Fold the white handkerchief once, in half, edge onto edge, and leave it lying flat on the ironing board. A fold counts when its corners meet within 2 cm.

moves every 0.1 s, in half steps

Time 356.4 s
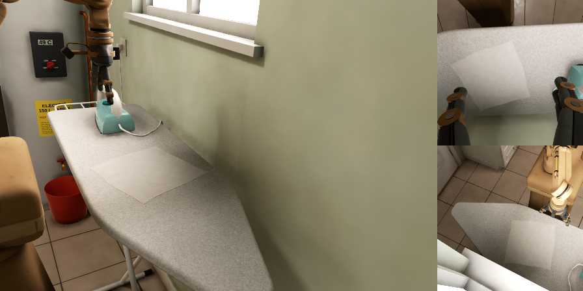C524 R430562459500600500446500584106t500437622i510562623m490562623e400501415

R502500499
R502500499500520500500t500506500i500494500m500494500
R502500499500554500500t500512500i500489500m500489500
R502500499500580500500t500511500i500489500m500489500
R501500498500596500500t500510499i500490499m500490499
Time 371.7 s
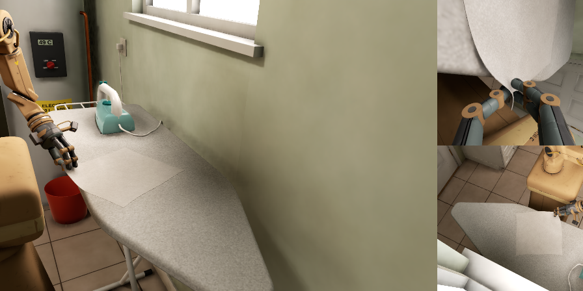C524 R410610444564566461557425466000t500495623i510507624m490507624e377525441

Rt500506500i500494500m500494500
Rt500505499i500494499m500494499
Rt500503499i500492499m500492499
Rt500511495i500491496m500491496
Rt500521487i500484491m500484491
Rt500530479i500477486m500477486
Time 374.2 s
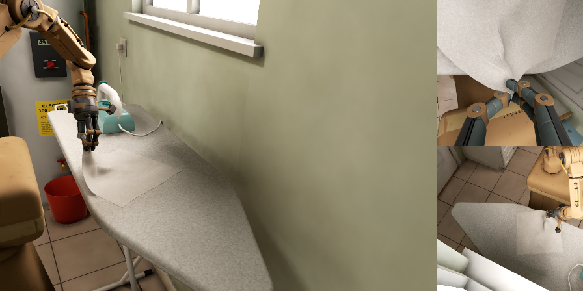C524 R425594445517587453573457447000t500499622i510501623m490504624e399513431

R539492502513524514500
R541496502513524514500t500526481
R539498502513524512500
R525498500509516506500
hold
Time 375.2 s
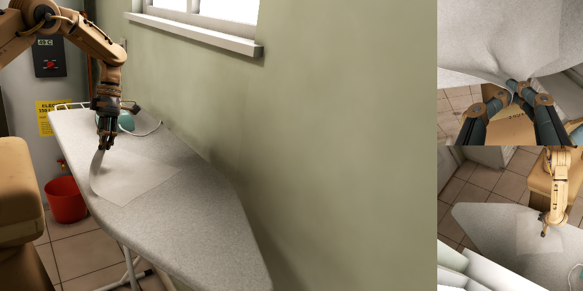C524 R434593445497593463564473428000t500500622i510501623m490504624e409515428

R545528470513518514500
R552528468516518517500
R547524469518514517500
R543518472518514519500
R538514473516516519500
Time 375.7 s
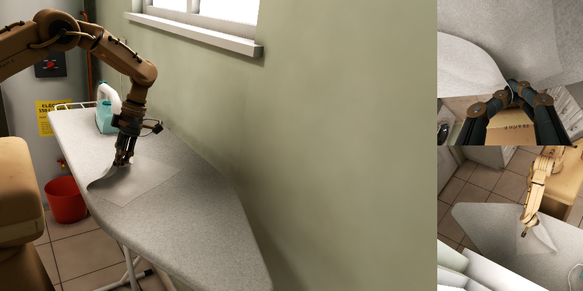C524 R445600438477595478555494417000t500500622i510502623m490504624e422521421

R536512472516516519500
R532510471516514519500
R527510470517508521500
R523512469519502522500
R520514464520500520500
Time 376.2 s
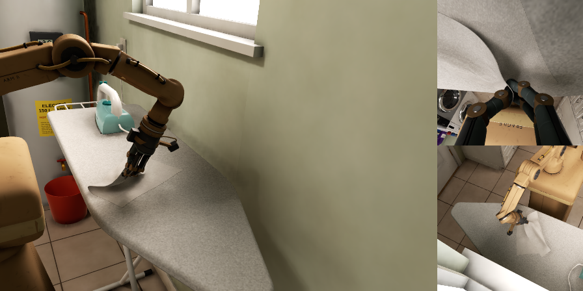C524 R453603431457590496545518413000t500500622i510501623m490504624e432531412

R515512460520500518500
R509512457522498518500
R504512453522496518500
R500512452522494518500
R498512454521492516500
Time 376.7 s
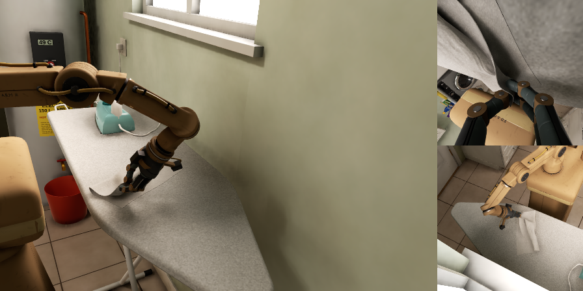C524 R454606418440579515542546421000t500501621i510501623m490504624e439542401

R497508470514494510500
hold
hold
hold
hold
hold
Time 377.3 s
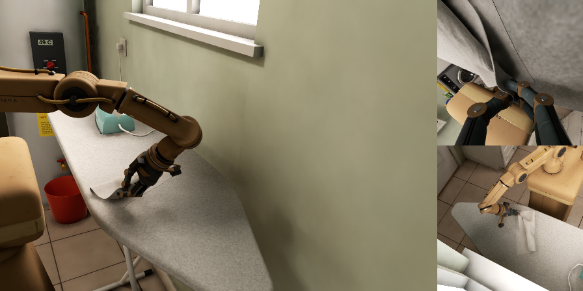C524 R454607416438577517542550424000t500501621i510501623m490504624e440545398

hold
R500500500
R498500499t500517487i500486491m500483490
R498500501t500498497i500502498m500499497
R498500501t500481501i500516500m500514499
R498500501i500519501m500517500
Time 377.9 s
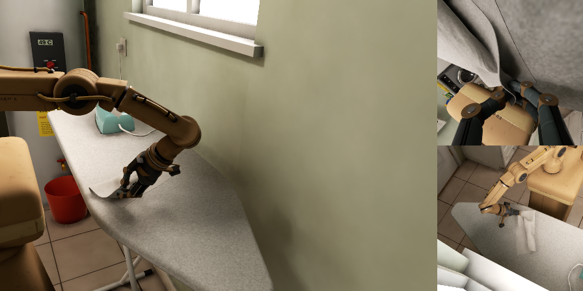C524 R453607416438577517542550424002t500493621i510508622m490510623e439544399

R498500501t500476502i500521501m500517500
Rt500488500i500511500m500509500
Rt500495500i500504500m500503500
R501500498
Ri500499500m500499500
R503500497501500498500t500501500
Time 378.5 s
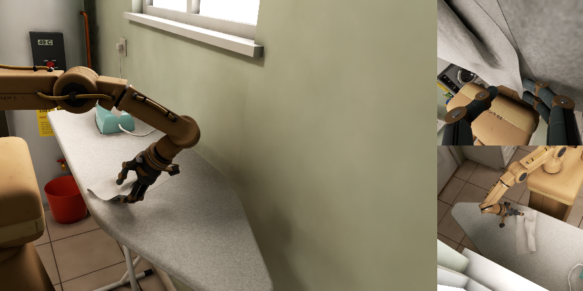C524 R453607416438577517542550424029t500478622i510522623m490521623e439543399

R517498482502498486500
R533496469503494472500
R530494471505492466500
R522492481505492466500
R513488491500488469500
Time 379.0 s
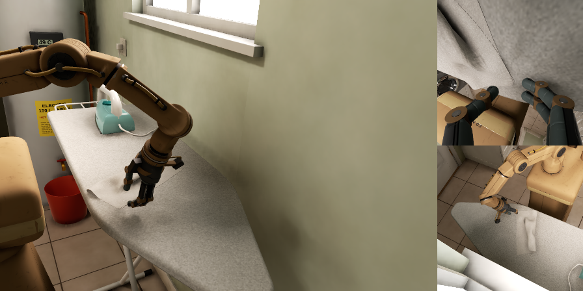C524 R459606410459590516558539429029t500478622i510521623m490521623e437531396

R506484500497482470500
R501478504497480472500
R498468508494478474500
R496462507493476473500
R496460507493478473500
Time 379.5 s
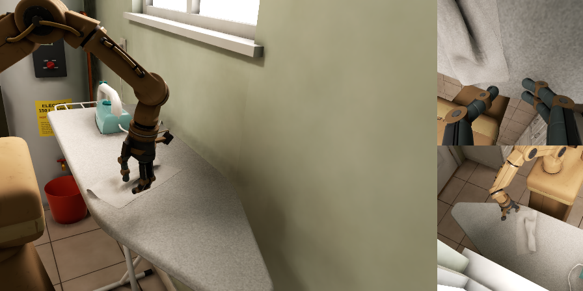C524 R460598412483598506580517442029t500478622i510521623m490521623e427514399

R496460509494478476500
R495462511495476478500
R495468513496474482500
R494474515497472487500
R493476519500468494500
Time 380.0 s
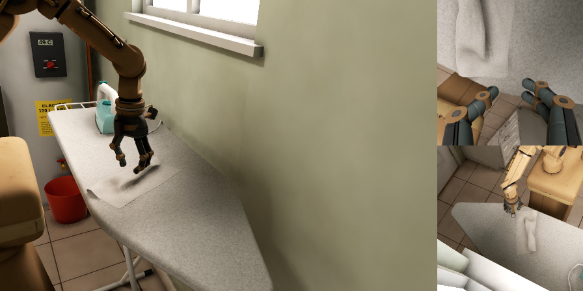C524 R458589415499600500592501461029t500478622i510521623m490521623e416504401

R492476523500466500500
R490478529500466500500
R488480532500466500500
R482480537499464502500
R481480542501464502500
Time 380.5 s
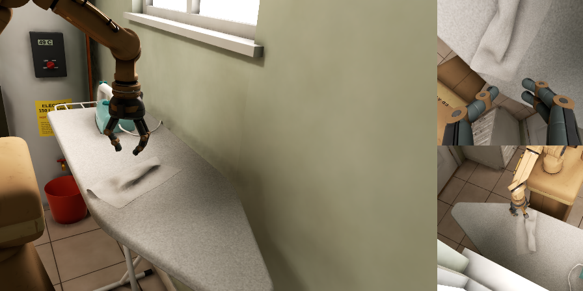C524 R454582425500600499600500497029t500478622i510521623m490521623e412502403

R480482546502466501500
R477482550502466501500
R473482555502466501500
R473484557500466500500
R470486560499464502500
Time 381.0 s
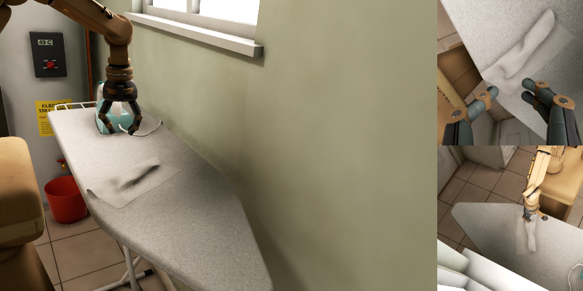C524 R446577440501600499595500530029t500478622i510521623m490521623e408501409

R469488564501464502500
R468490566502466501500
R469492562502468501500
R482496539501480502500
hold
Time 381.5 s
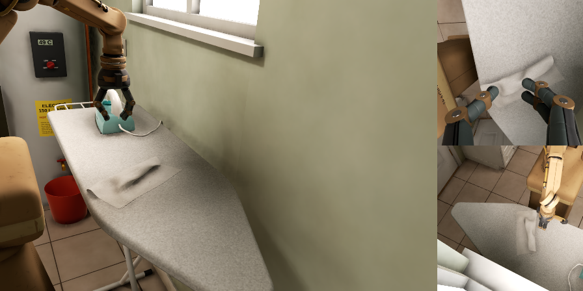C524 R439575455500600499584501554029t500478622i510521623m490521623e406504416

R502500499502500501500
hold
hold
R529500501507488498500t500496500i500503500m500504500
R552500505514474493500t500491500i500509500m500509500
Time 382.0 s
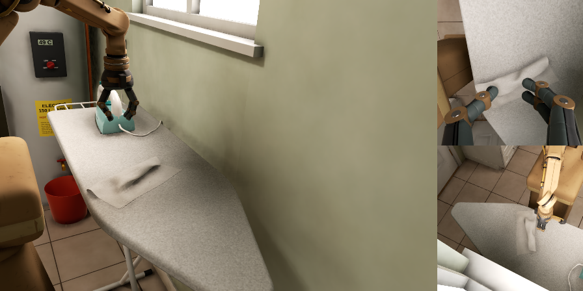C524 R443575455501600503581497559032t500476622i510523623m490523623e407504416

R558502507517470492500t500486500i500514500m500514500
R554506506515470489500t500483500i500517500m500517500
R550508507515470489500t500483500i500517500m500518500
R544508505517470492500
R540510504517470492500i500507500
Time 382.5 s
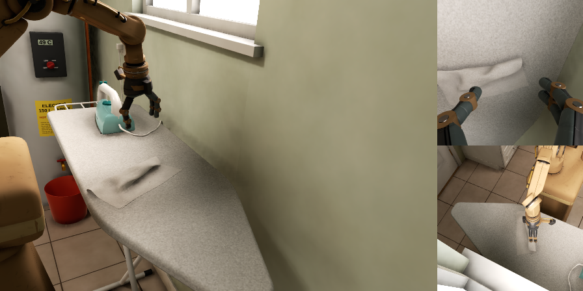C524 R456577458506598520559481578075t500455622i510544623m490544623e413507414

R538512504515470489500
R532514504517470490500m500501500
R528516503517470492500
R526518503515470491500
R522522502515470489500
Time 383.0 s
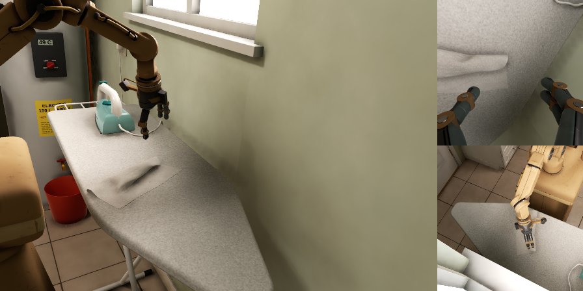C524 R464582460506593536532464588078t500454622i510545623m490546623e418510412

R518524503517470490500
R514524502517470492500
R513526499515470491500
R509532498515470491500
R502544499512476493500
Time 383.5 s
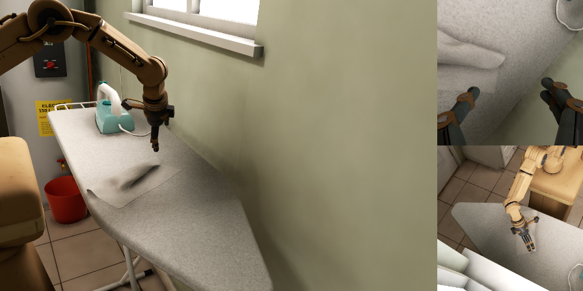C524 R467589460501587549506451587078t500454622i510546623m490546623e424515411

R500556500509484496500
R498558499
R496550499501498498500
R497530497
hold
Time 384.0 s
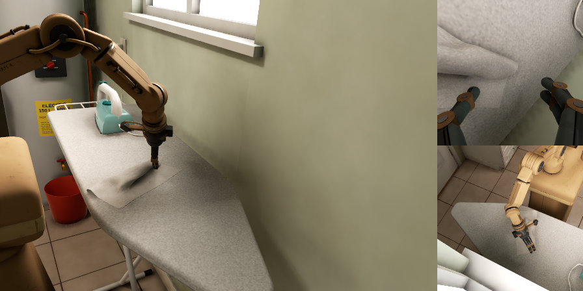C524 R466602460499585552499448585078t500454622i510545623m490546623e428522412

hold
hold
R493508502
R485518502
R483516502
R487510501
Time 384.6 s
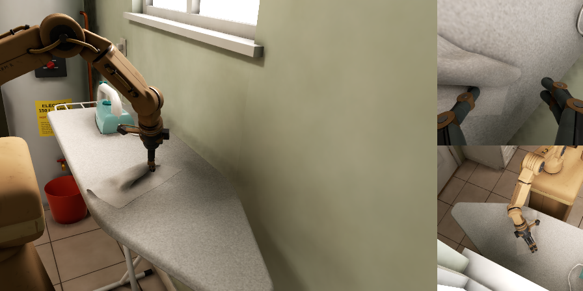C524 R463605461499585552499448585078t500454622i510545623m490546623e428522413

R494506500
hold
hold
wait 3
R502502499
hold
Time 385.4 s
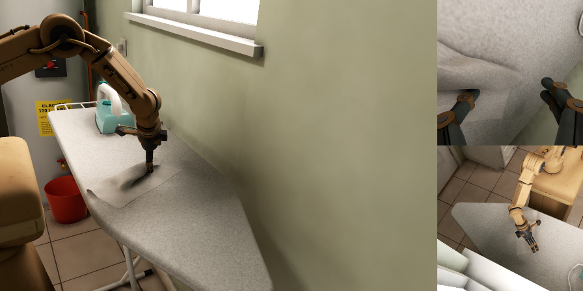C524 R463606461499585552499448585078t500454622i510545623m490546623e428522413

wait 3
R501500498
R505502497
R514502495
R519500492
R520500493
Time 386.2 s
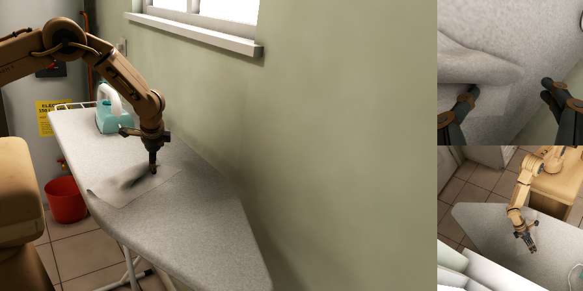C524 R465606461499585552499448585078t500454622i510545623m490546623e429523412

R520500495
R520502495
R518502494
R519502492
R520500493
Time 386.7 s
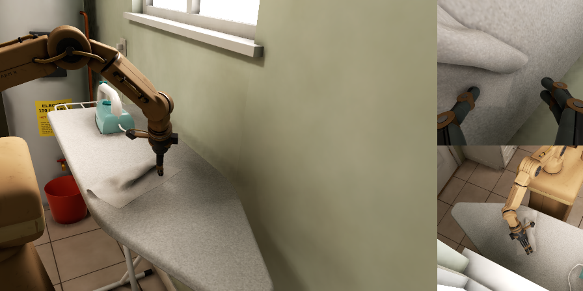C524 R470606459499585552499448585078t500454622i510546623m490546623e431527412

R520500495
R518502494
R520502493
R516502494
hold
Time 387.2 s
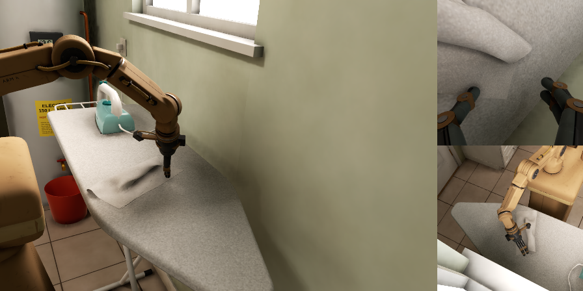C524 R475607458499585552499448585077t500454622i510545623m490546623e433531411

R502500499t500499500
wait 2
R501490498
R496480499
R473484507
R451494514
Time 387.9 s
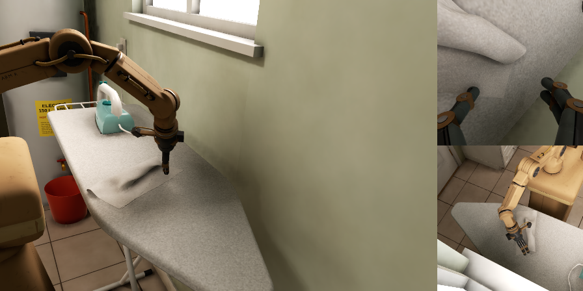C524 R472604459500585552499448585078t500453622i510546623m490546623e431527411

R449502512499498502500
R464508505
R481512501
R489512501
R496508501
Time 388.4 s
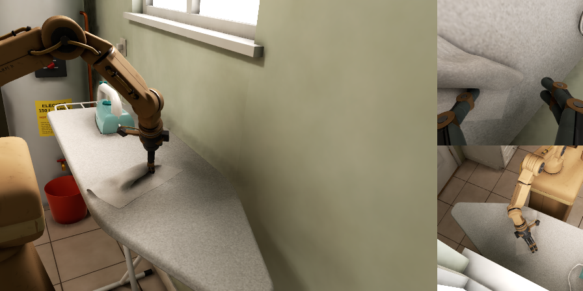C524 R464606461499585552498448585078t500453622i510546623m490546623e428523413

R501506498
R501504498
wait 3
R502502499
R502504499
hold
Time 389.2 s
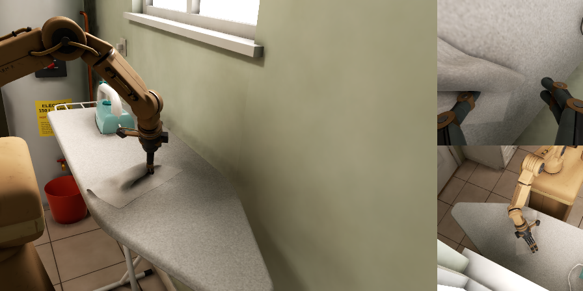C524 R463607461498586552498448585077t500455622i510546623m490546623e428523413

Rt500498501
R502504501t500497501
hold
R508506500t500496500
R515506498
R519504497t500495499
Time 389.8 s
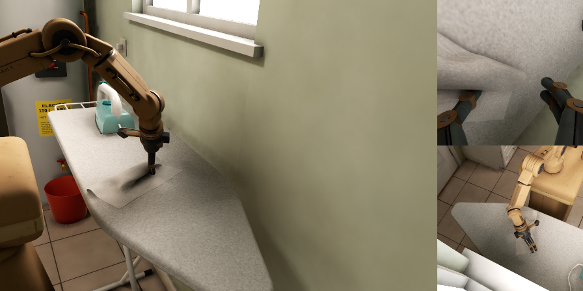C524 R464607460498586551498449586076t500455623i510546623m490546623e429524413

R519504497t500494499
R520506495
R520506495t500494499
R520506495t500493499
R520506495t500492499
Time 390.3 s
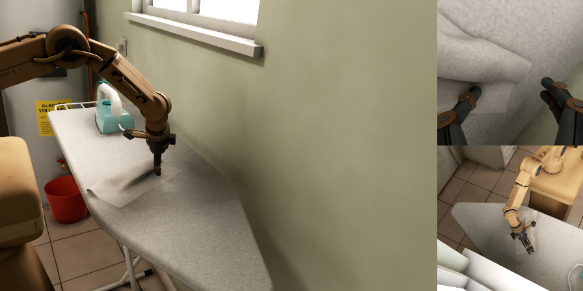C524 R468607459498586552499448586075t500456622i510545623m490546623e431527412

R521506497
R521506497t500491499
R520506495t500491499
R520506495502500499500
R520506495t500490499
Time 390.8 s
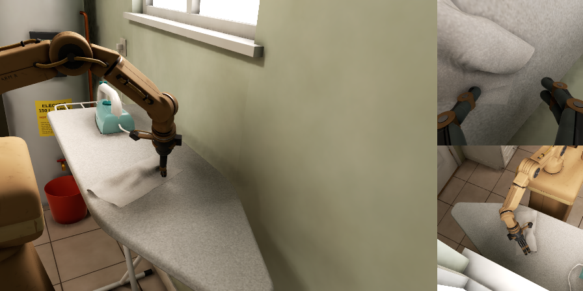C524 R472607458498586552499448586076t500455622i510546623m490546623e432530411

R520506495
R515508498
Rt500490499
hold
hold
R506492500
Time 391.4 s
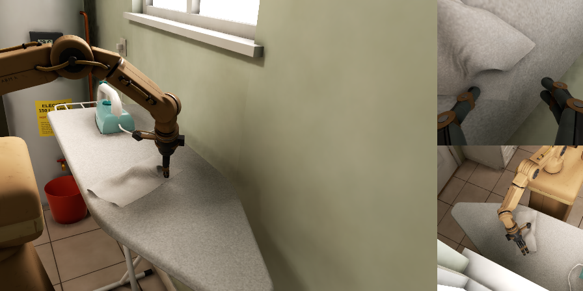C524 R474607458499586552499448586077t500454622i510545623m490546623e433531411

R508484502504500499500
R507488514504510499500t500496499
R508494525502520499500t500505501
R508496531500524500500t500507501
R510498532500526500500t500507501
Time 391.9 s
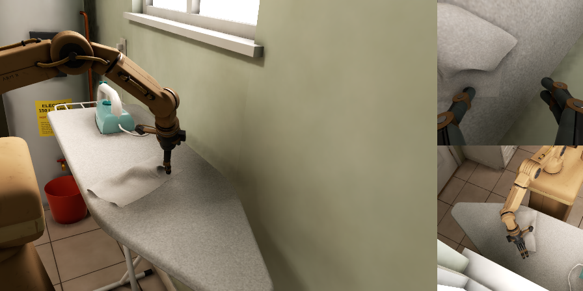C524 R476604463506585552509447584082t500449622i510545623m490546623e431529413

R510500532500526500500
R509498529502524501500
R506498516502516499500
hold
R501500498500500500500
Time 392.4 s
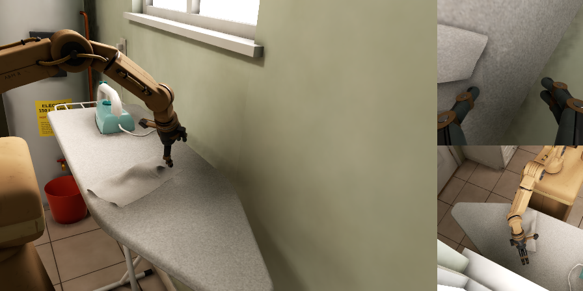C524 R478604469515585551523447581078t500453622i510546623m490546623e430529416

hold
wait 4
R501500496
hold
hold
hold
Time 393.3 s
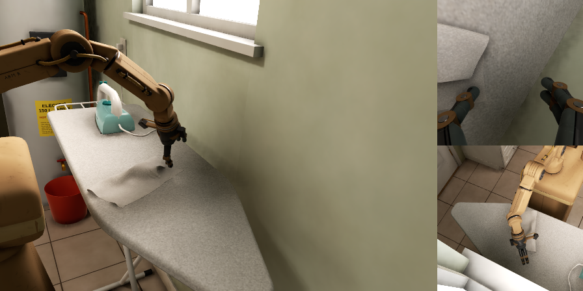C524 R478604469515585551523447581078t500453622i510546623m490546623e430529416

R496506499499500502500
R490512499498502501500
R494514500
R498510499
hold
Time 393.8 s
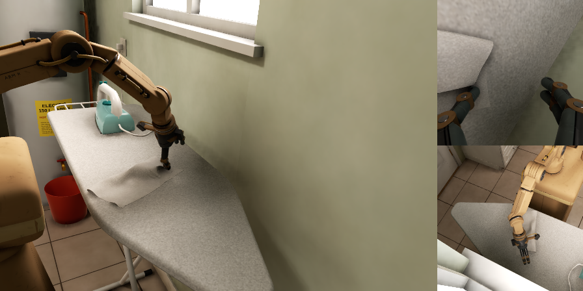C524 R476606469515585550524448582078t500454622i510545623m490546623e429530417

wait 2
R502502501
R502504501t500499500
hold
R502506501
Rt500498500
R502504501
R506504500t500497499
R513506499t500496499
